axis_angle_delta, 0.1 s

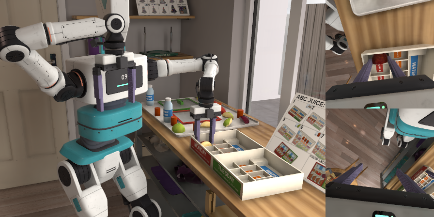R 316 -197 1098, 0 0 -100, 0 100 0, 128. L 387 240 841, 0 0 -100, 48 88 0, 58. Base. Camera 1111 -876 1394, -63 72 -29, 75 66 0

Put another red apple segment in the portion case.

left position: -0.2 -0.4 0.0; rotation: -0.01 0.95 -0.31 0.1; gripper: 5.8
base: 0.0 0.0 0.0
